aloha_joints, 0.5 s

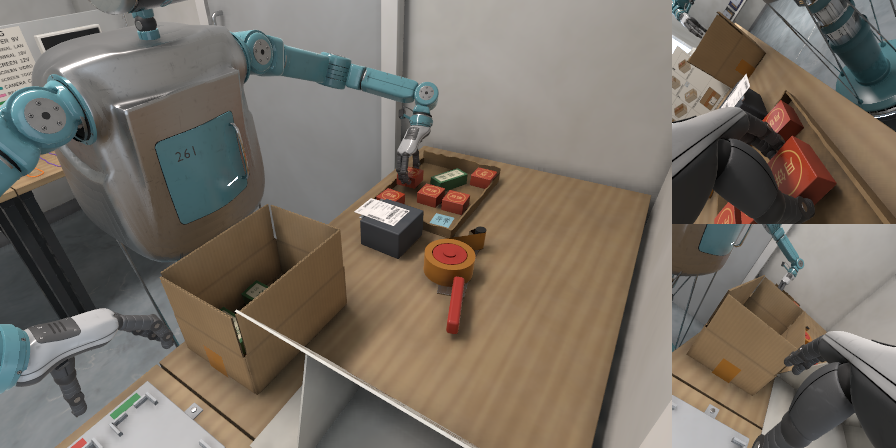R joints 28 70 -11 90 118 -89 -73, 404 -390 205, 1 19 -98, 14 97 19, 96, tips 15 -12 123, 21 106 124, 4 106 125. L joints 14 70 -15 71 111 -82 -113, 370 504 53, 14 0 -99, 1 100 0, 53, tips 15 -13 124, 21 -81 125, 4 -81 126. Torso joints 325. Base. Camera 842 -489 645, -50 65 -57, 82 57 -6
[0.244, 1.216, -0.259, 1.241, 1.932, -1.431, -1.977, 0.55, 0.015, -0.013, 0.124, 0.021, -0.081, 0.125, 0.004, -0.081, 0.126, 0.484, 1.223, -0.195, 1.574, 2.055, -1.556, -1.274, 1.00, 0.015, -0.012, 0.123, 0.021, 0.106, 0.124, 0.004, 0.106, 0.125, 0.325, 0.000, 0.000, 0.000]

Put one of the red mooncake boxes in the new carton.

[0.174, 1.339, -0.188, 1.658, 2.088, -1.298, -1.587, 0.40, 0.016, -0.029, 0.123, 0.020, -0.070, 0.124, 0.004, -0.074, 0.125, 0.484, 1.225, -0.194, 1.576, 2.056, -1.556, -1.273, 1.00, 0.015, -0.013, 0.123, 0.021, 0.106, 0.124, 0.004, 0.106, 0.125, 0.324, 0.000, 0.000, 0.000]
